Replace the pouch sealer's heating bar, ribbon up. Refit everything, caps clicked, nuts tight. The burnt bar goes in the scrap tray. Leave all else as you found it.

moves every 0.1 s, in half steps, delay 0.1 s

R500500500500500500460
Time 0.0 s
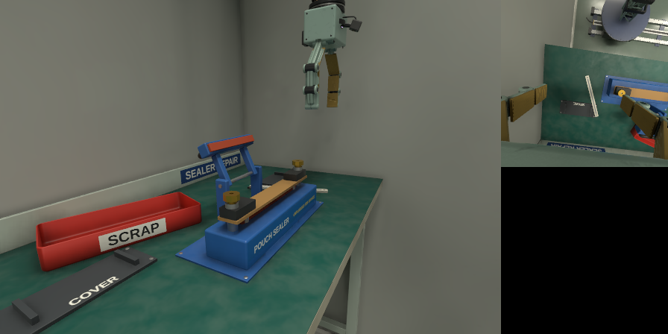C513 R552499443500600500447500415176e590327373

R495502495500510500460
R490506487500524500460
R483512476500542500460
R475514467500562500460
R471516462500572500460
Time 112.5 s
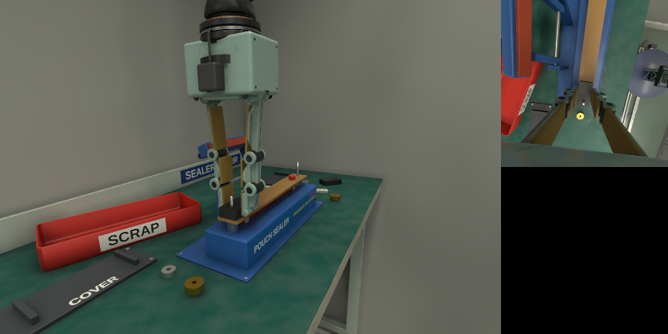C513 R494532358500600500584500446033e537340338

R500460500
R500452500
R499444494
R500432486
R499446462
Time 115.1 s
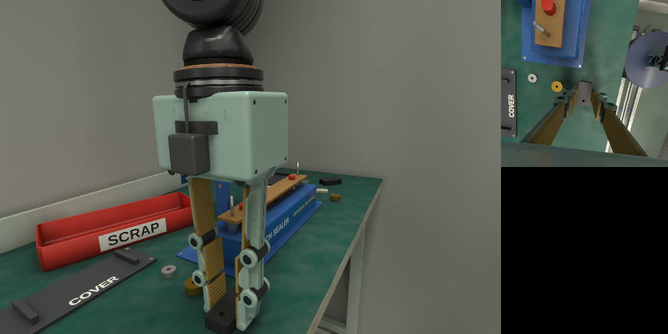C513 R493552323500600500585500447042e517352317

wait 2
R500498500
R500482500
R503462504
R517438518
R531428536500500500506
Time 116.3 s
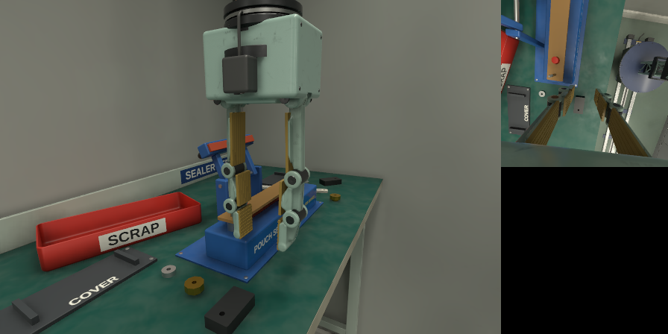C513 R506533338499600500585501447054e538336327

R536476602
R517476607
R502478607
R491484608
R486498607
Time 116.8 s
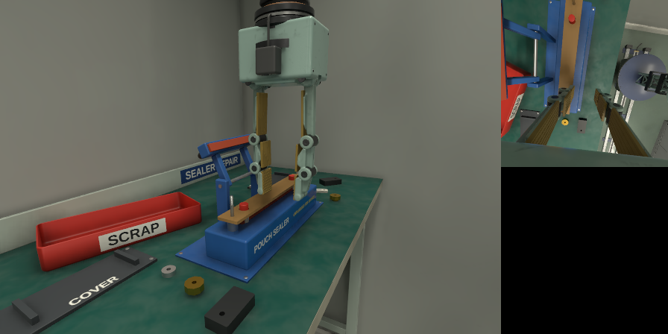C513 R514527364499600499585500447054e550332344

R486524587
R490548560
R494550531
R499538510
R500518502
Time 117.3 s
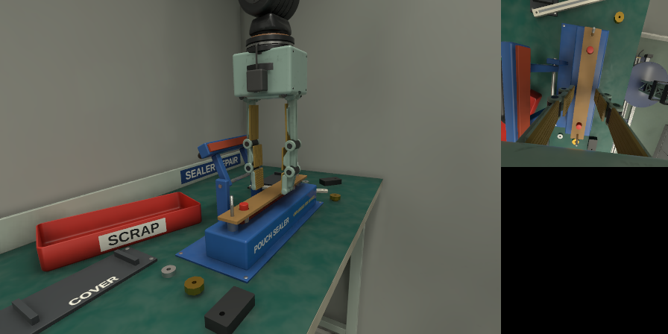C513 R511533384501600498585499447054e548340357

R500508500
hold
hold
hold
hold
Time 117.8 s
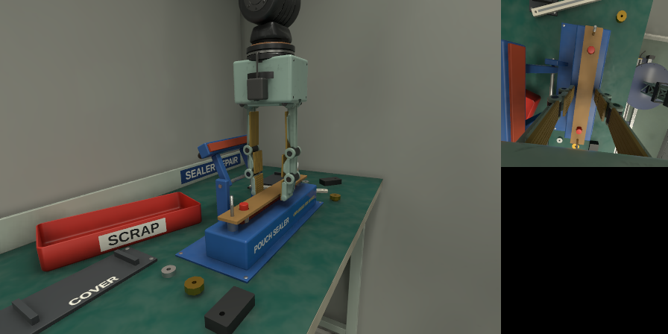C513 R511535384500600500585500447054e546341357

R500500500500500500460
R500500500500500500460
R500500500500500500460
R500502500500500500460
R500502500500500500490
R500502500500500500490
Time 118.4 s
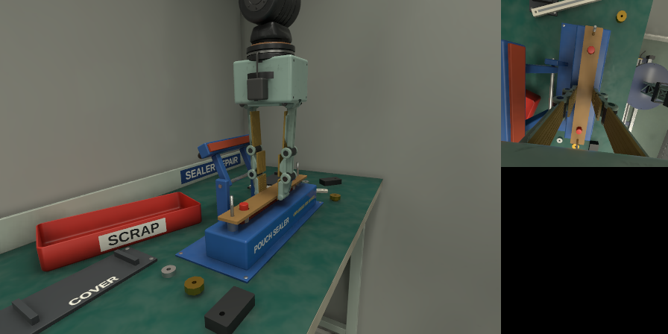C513 R511535384500600500585500447038e546341357

R500498500500500500490
R500486500
R500472500
R500460500
R500454500
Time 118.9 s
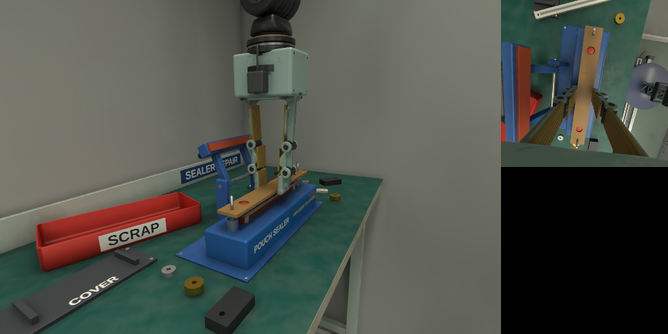C513 R511531384500600500585500447038e548339356

R500450500
R497446494
R486440472
R476436443
R464456416
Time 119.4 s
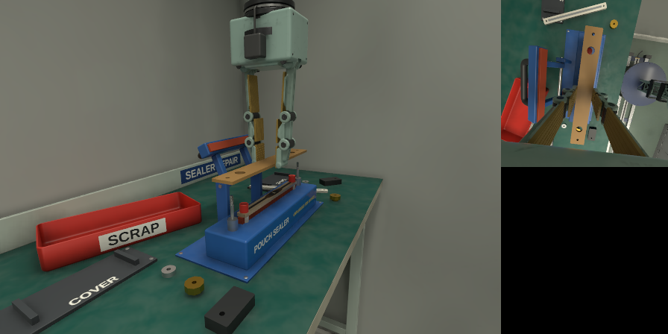C513 R509517380500600500585501447038e556330348

R458484403
R454508399
R454516399496500501500
R445520405
R435524412
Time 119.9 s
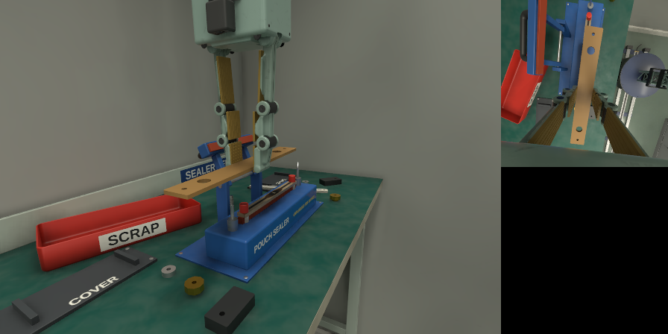C513 R498515354501600502585500447038e551327331

R423526424
R411526438
R401526455
R393526470
R391526487
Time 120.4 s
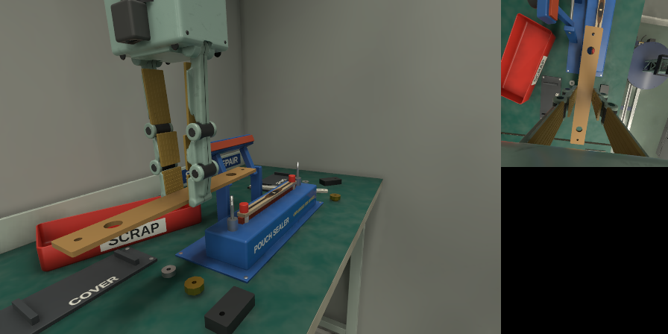C513 R475521338502600501585499447038e536335320

R389526499
R392536505
R396548504
R408566505
R424578506
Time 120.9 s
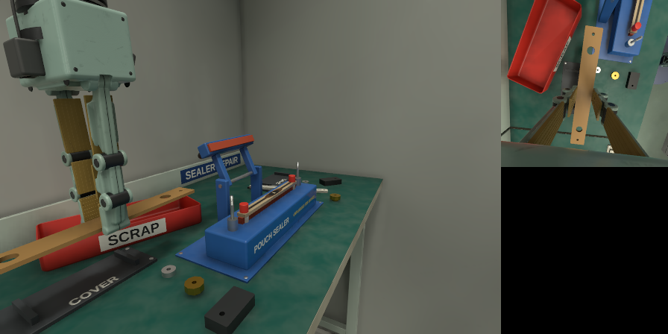C513 R447530337503600500585498447038e519351320

R448586505
R472582504
R490562501
R498538502
R502518502
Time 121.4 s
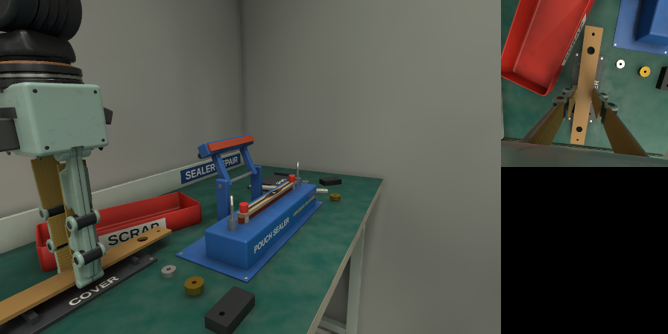C513 R438549338501600500585499447038e505368322

hold
hold
hold
R498502500500500500515
hold
hold
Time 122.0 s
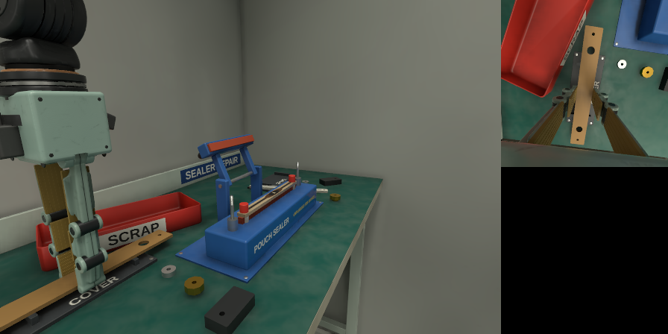C513 R438550338500600500585500447045e504369322

hold
R502488500
R502470502
R517446508
R541430517
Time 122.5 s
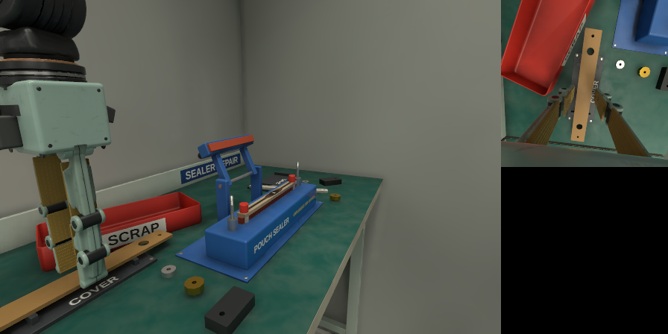C513 R438546338500600500585500447053e506367322

R564424526
R581432531
R590444536500500498477
R594450538
R594454538
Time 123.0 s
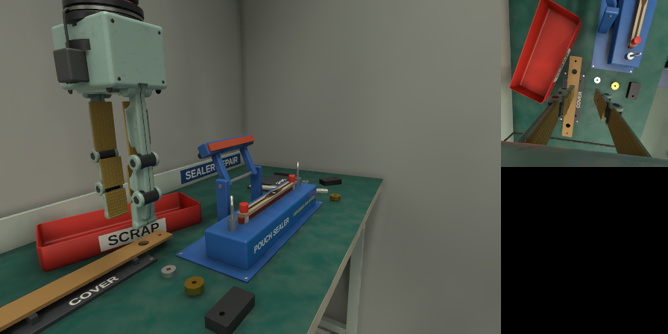C513 R458528346498600501585502447053e522349325

R594458540
R598462539499500494500
R602470540
R600490541
R594520538
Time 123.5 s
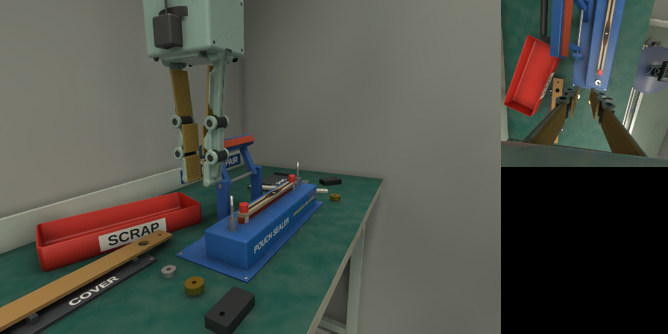C513 R484518356498600500585502447030e541334331

R575548528
R543568518
R517566508
R504552501
R502528498
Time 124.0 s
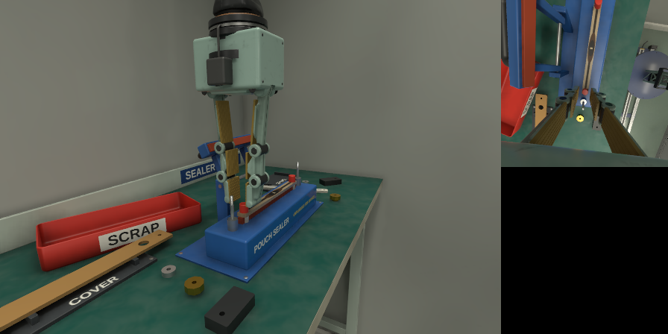C513 R497532362500600499585500447030e540338340

R500510500
hold
hold
hold
hold
R500500500500500500469
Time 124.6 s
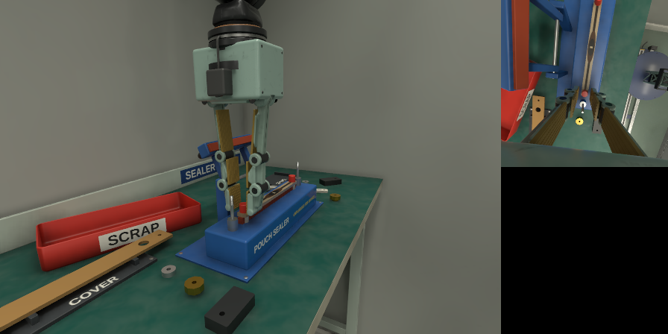C513 R497534362500600500585500447030e537341341

hold
hold
hold
hold
hold
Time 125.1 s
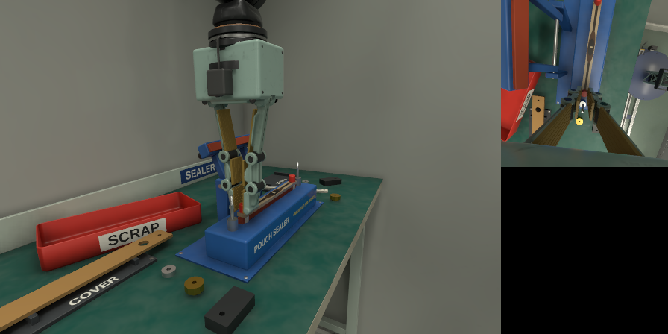C513 R497534362500600500585500447015e537341341

R500496500
R500486500
R500470500
R498452498
R488446489
R470438474
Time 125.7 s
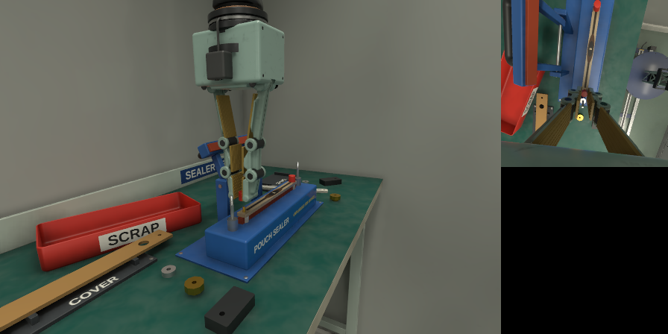C513 R497527361500600500585501447014e541337339

R450446456
R431480441
R420522434
R422542432
R426554433
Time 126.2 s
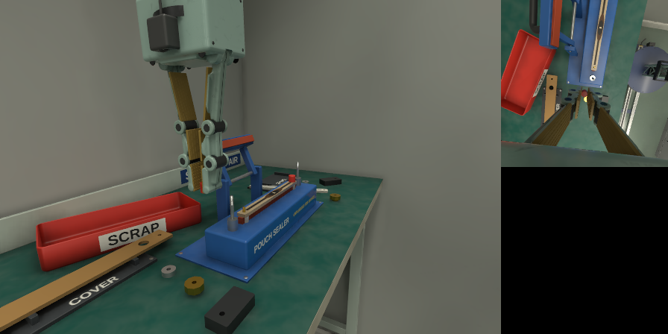C513 R481521348502600501585499447014e539335327

R429562437
R434570442
R442580447
R454584458
R470584472
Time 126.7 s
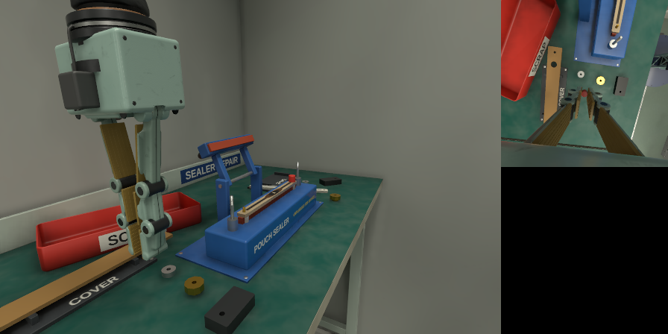C513 R464539332502600501585499447014e520350319

R486568486
R495548495
R500526500
hold
hold
